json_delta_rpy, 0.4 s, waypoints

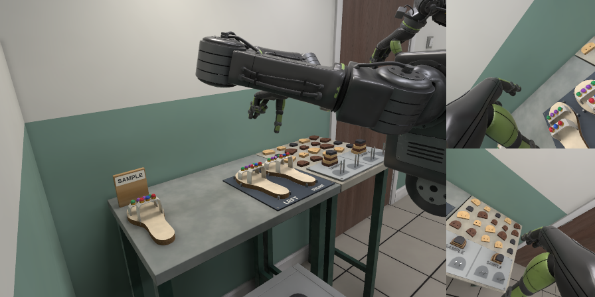R 395 -272 350, 0 0 -100, 100 0 0, 96, tips 15 -12 123, 21 106 124, 4 106 125, -13 107 122, -28 104 102. L 468 194 224, 22 23 -95, -96 -10 -25, 96, tips 15 12 123, 24 -106 124, 6 -106 125, -10 -40 66, -21 -39 59. Camera -267 688 424, 86 -40 -30, -44 -90 -7

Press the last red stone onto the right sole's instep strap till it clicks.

{"done": true}
